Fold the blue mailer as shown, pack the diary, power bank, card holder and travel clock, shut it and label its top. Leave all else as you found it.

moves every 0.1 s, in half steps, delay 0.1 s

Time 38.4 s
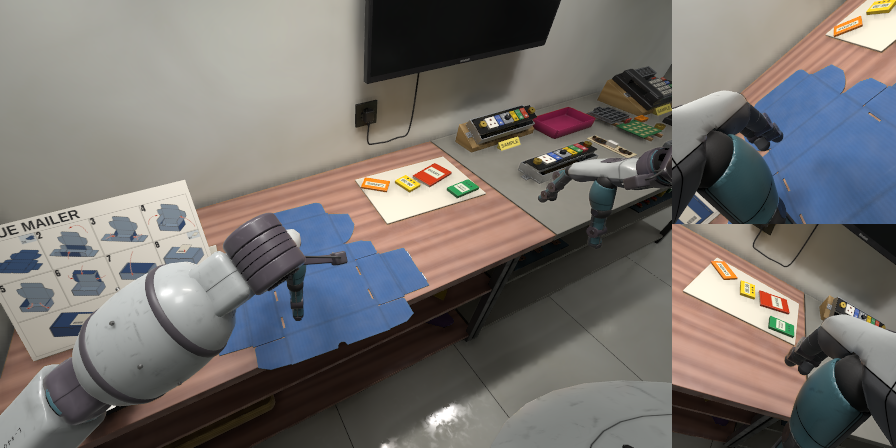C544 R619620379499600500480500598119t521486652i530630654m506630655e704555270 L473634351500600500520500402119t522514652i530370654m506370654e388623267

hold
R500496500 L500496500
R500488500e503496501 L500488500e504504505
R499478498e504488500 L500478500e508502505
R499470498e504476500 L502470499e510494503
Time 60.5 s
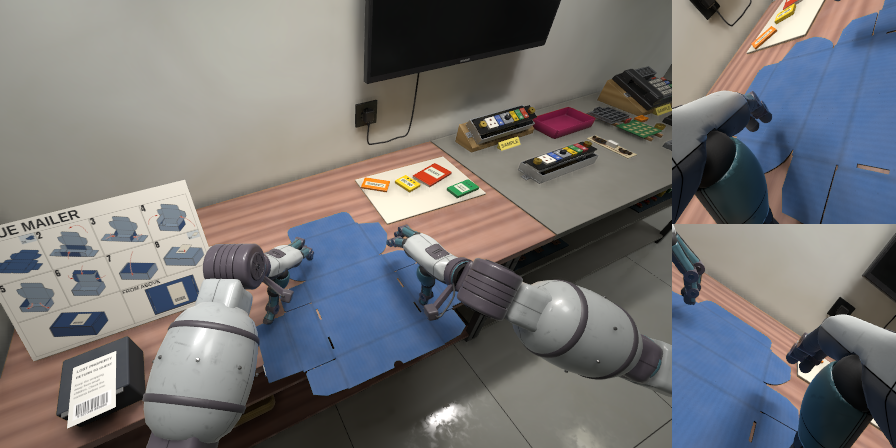C544 R536655369483590541464456582119t521477646i530630653m506629654e662655294 L463665368495600503451500413119t522540633i530344634m506344635e444626236

R484482395526500512500t500509505i500497500m500497500e510526419 L488496490489564504500
R484486395528500511500t500510505i500498500m500498500e508524414 L488498490489562506500
R477500400528500511500t500510504e503522411 L490510491491556505500
R466514399528500511500t500507502i500495501m500496500e496520412 L493524494493544503500
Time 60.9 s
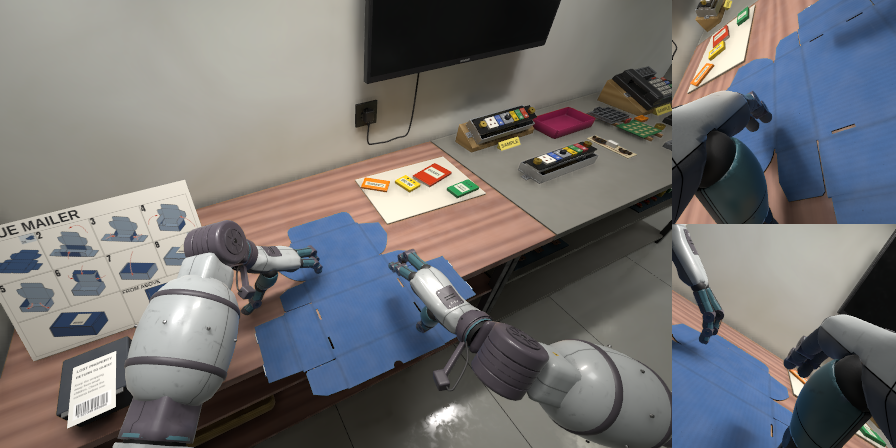C544 R533651351477580556469440573119t521485651i530624655m506625654e664659281 L460664366491600500421493439119t522540633i530344634m506344635e442621243

R461524402528500513500t500499500i501500500m500499500e492516417 L494538496494526502500
R457526403528498513500t500499500i500501500e489514427 L496542500
R454534413530498510500t500502501i500501500e481512445 L499530498
R447542428528500511500i500501500m500501500e470512466 Lm499500502
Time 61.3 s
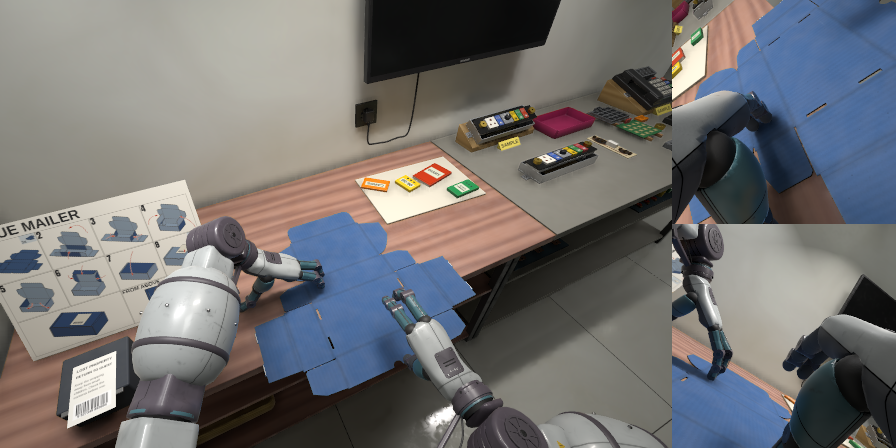C544 R525654331471564571475423559113t521489653i530622655m506622654e662663264 L459670365489599500410490458119t522540633i530344634m506344634e443619248

R439546463523498510500
R433542498518498508500t500501500 L503514501
R442526522 Lm501501503
R458506531
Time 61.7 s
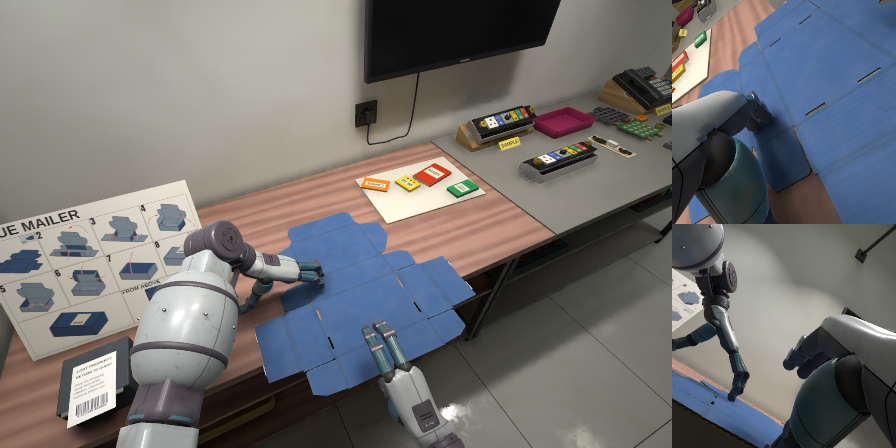C544 R511662322466547582481412543109t522493654i530623655m506623655e650666261 L459671365492600501410493458119t522540633i530344634m506344634e444620247

R478476526
R492450514495500498500
R495424515492500497500t501504501e484504502
R493408520490500497500t502505501e474504505
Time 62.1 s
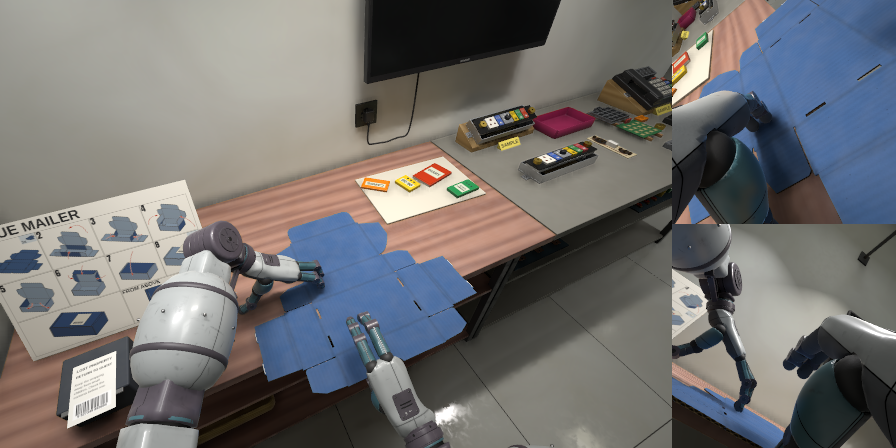C544 R507656326467550580480413545114t520489652i530623655m506623655e646667262 L460671365492600501410493457119t522540633i530344634m505344635e444620247

R488404530490500497500t502505501e461504510
R487410533490500497500t502505501e454504515
R490444523
Lm500499502
